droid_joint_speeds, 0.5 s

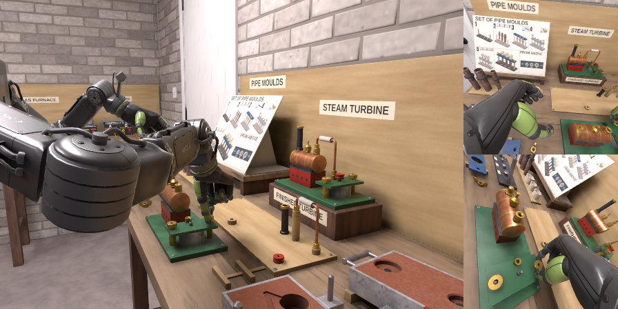R joints 64 46 -72 104 66 -57 11, 504 -119 919, 0 0 -100, 70 72 0, 6, tips 10 32 125, 19 61 126, 6 45 70, -10 41 63, -21 39 56. L joints 30 54 -17 134 49 -79 84, 457 189 1058, 23 -60 -77, -93 -36 0, 62, tips 15 -8 124, 21 -85 125, 4 -86 126, -13 -86 122, -28 -88 109. Torso joints 440. Camera 252 -819 1196, 40 90 -18, 91 -41 -1

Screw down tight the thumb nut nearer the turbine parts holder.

[0.00, 0.00, 0.00, 0.00, 0.00, 0.00, 0.00, 0.86, 0.001, -0.032, 0.006, -0.007, 0.029, 0.006, 0.000, 0.000, 0.000, 0.000, 0.000, 0.000, 0.000, 0.000, 0.000, 0.00, 0.00, 0.00, 0.00, 0.00, 0.00, 0.00, 0.35, 0.000, 0.000, 0.000, 0.000, 0.000, 0.000, 0.000, 0.000, 0.000, 0.000, 0.000, 0.000, 0.000, 0.000, 0.000, 0.000]
